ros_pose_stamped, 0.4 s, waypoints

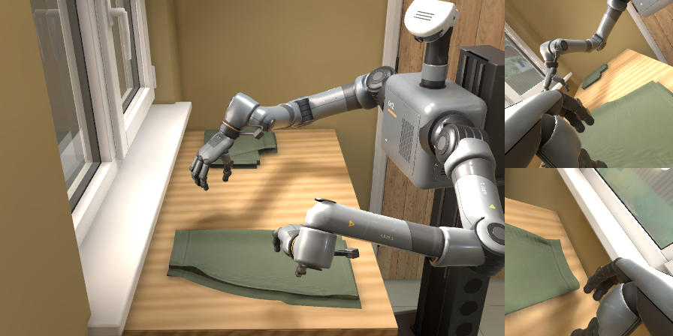R 637 -78 150, 2 -6 -100, 91 41 -1, 53, tips 17 12 123, 27 81 124, 6 81 124, -16 82 121. L 494 296 127, 3 -36 -93, -6 93 -37, 53, tips 17 -12 123, 27 -82 124, 6 -81 124, -16 -82 121. Base. Camera 754 1295 880, -15 -88 -45, -98 17 -2
right_pose: {position: {x: 0.6368, y: -0.0784, z: 0.1496}, orientation: {x: 0.544, y: 0.839, z: -0.021, w: 0.027}}
right_gripper: {position: 0.0529}
right_thumb: {thumb_x: 0.0165, thumb_y: 0.0120, thumb_z: 0.1231}
right_index: {index_x: 0.0267, index_y: 0.0813, index_z: 0.1244}
right_middle: {middle_x: 0.0056, middle_y: 0.0814, middle_z: 0.1244}
right_ring: {ring_x: -0.0157, ring_y: 0.0822, ring_z: 0.1209}
left_pose: {position: {x: 0.4944, y: 0.2961, z: 0.1269}, orientation: {x: -0.032, y: 0.982, z: -0.186, w: 0.008}}
left_gripper: {position: 0.0532}
left_thumb: {thumb_x: 0.0168, thumb_y: -0.0118, thumb_z: 0.1234}
left_index: {index_x: 0.0267, index_y: -0.0816, index_z: 0.1245}
left_middle: {middle_x: 0.0056, middle_y: -0.0814, middle_z: 0.1242}
left_ring: {ring_x: -0.0157, ring_y: -0.0816, ring_z: 0.1212}
base: {forward: 0.0000, left: 0.0000, turn_left: 0.000}

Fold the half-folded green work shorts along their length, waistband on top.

right_pose: {position: {x: 0.6748, y: -0.0519, z: 0.1212}, orientation: {x: 0.604, y: 0.797, z: -0.012, w: -0.010}}
right_gripper: {position: 0.0544}
right_thumb: {thumb_x: 0.0166, thumb_y: 0.0111, thumb_z: 0.1230}
right_index: {index_x: 0.0266, index_y: 0.0820, index_z: 0.1244}
right_middle: {middle_x: 0.0056, middle_y: 0.0821, middle_z: 0.1244}
right_ring: {ring_x: -0.0156, ring_y: 0.0831, ring_z: 0.1209}
left_pose: {position: {x: 0.5489, y: 0.2680, z: 0.1279}, orientation: {x: -0.266, y: 0.956, z: -0.123, w: 0.031}}
left_gripper: {position: 0.0551}
left_thumb: {thumb_x: 0.0169, thumb_y: -0.0106, thumb_z: 0.1234}
left_index: {index_x: 0.0266, index_y: -0.0824, index_z: 0.1245}
left_middle: {middle_x: 0.0056, middle_y: -0.0821, middle_z: 0.1242}
left_ring: {ring_x: -0.0156, ring_y: -0.0823, ring_z: 0.1212}
